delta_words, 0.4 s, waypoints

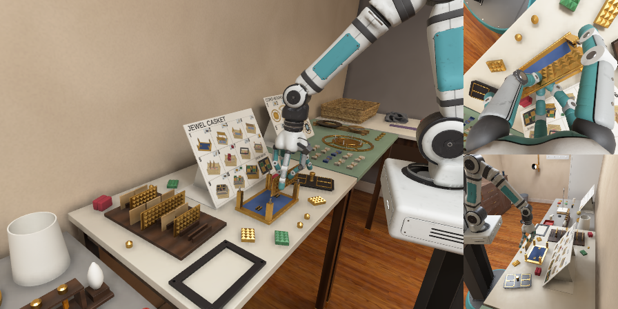R 196 379 855, 0 100 0, -79 0 62, 5, tips 0 -10 146, 89 -29 145, 6 9 146, -7 9 146, -100 -33 140. Base. Camera 518, 2 35 94, 100 -5 0

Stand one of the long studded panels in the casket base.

R down 26 tipnear 1 tipright 1 close 5t500517489i501500500m493486490r507485490l500500500 B500500500
